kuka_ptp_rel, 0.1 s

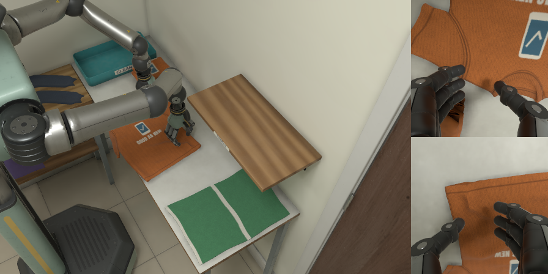R joints 85 4 -120 62 -64 6 -34, 592 -76 822, 1 -9 -100, -100 -9 0, 44, tips 0 -32 145, 23 30 147, 0 30 146, -23 30 147. L joints 85 26 -118 80 -58 -1 152, 569 178 817, 3 -1 -100, -99 -11 -3, 44, tips 0 32 145, 23 -30 146, 0 -30 147, -23 -30 147. Torso joints 800. Base. Camera 120 -1015 2130, 33 53 -78, 85 -52 1

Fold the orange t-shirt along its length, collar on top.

R: PTP_REL {A1 -0.35, A2 -0.23, A3 -0.16, A4 -0.62, A5 0.22, A6 0.05, A7 -0.25}
R: GRIP(43.8)
L: PTP_REL {A1 -0.25, A2 -0.17, A3 -0.03, A4 -0.39, A5 0.15, A6 0.00, A7 -0.16}
L: GRIP(43.7)
